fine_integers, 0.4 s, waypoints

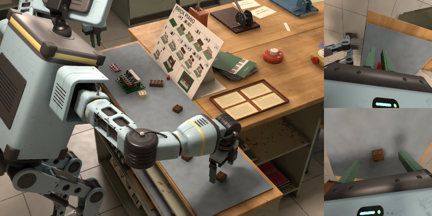R 382 -639 854, 0 0 -100, 97 24 0, 105. L 429 333 895, 0 0 -100, 99 -13 0, 18. Base. Camera -414 -1357 1993, 46 62 -63, 80 -60 0
38235,-63891,85372,19367,24698,-10,10507,42897,33284,89510,-23563,-20762,-14,1783,0,0,0

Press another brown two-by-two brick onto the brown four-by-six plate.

38250,-63883,84152,19458,24616,-85,6783,42910,33276,89504,-23562,-20752,1,1783,0,-4,0
